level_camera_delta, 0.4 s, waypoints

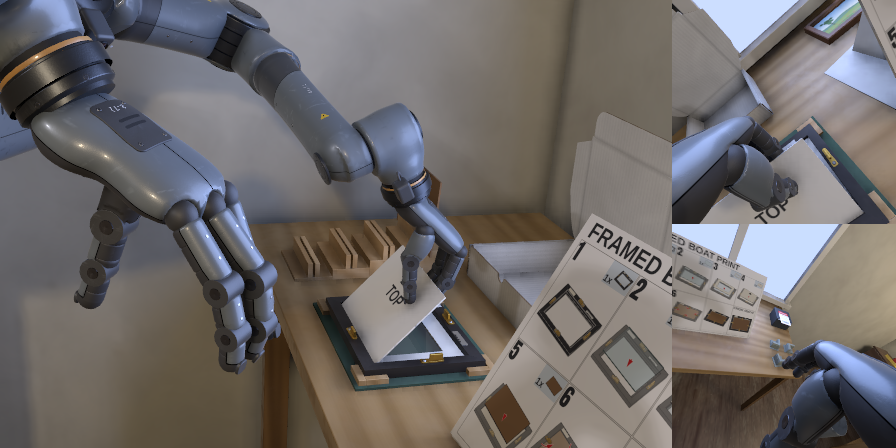R -90 246 490, 0 100 0, 93 0 -36, 96, tips 17 -13 122, 29 106 123, 6 107 125, -18 107 121. L 136 498 1062, -25 97 -6, -94 -25 -22, 3, tips 17 -35 124, 24 -55 125, 6 -54 125, -13 -53 121. Base. Camera 587, 2 35 94, 100 -5 0

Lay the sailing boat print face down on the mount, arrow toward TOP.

R500501500t500500500 L512536502502498490548t500529498i503471498m500477500r498474500 B501500500
